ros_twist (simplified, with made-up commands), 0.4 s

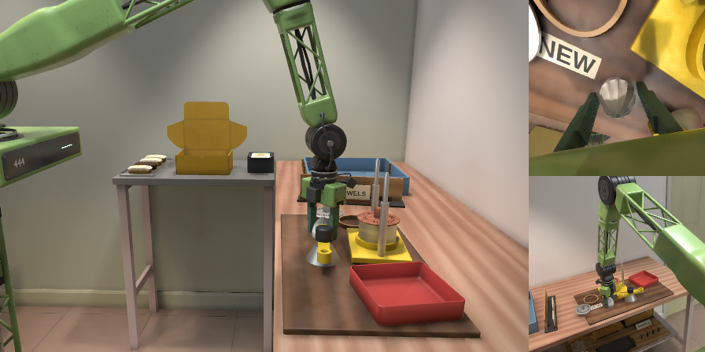R 845 94 838, 0 0 -100, 64 -77 0, 63. Base. Camera 734 -918 1237, -4 97 -24, 100 4 0

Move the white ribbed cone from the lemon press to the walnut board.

twist: {linear: {x: 0.000, y: 0.000, z: 0.007}, angular: {x: 0.00, y: 0.00, z: 0.00}}
gripper: {position: 0.064}
cmd_vel: {linear: {x: 0.000, y: 0.000}, angular: {z: 0.000}}
